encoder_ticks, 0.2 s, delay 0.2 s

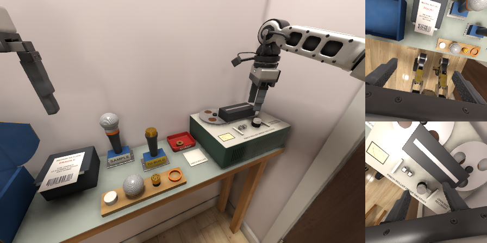R joints 132 63 -118 77 -75 103 134, 447 -445 945, 0 0 -100, 84 -55 0, 64. L joints 146 30 -114 92 -43 98 -125, 381 132 1050, 0 0 -100, 0 -100 0, 110. Torso joints 236. Base. Camera 123 -35 1134, 80 -34 -50, -39 -92 0
3545,2765,701,2922,1197,3222,3575,64,3707,2391,757,3094,1554,3159,624,110,236,0,0,2048

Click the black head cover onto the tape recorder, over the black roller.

3461,2638,749,2747,1210,3221,3137,78,3708,2390,757,3094,1555,3159,625,110,236,0,0,2048
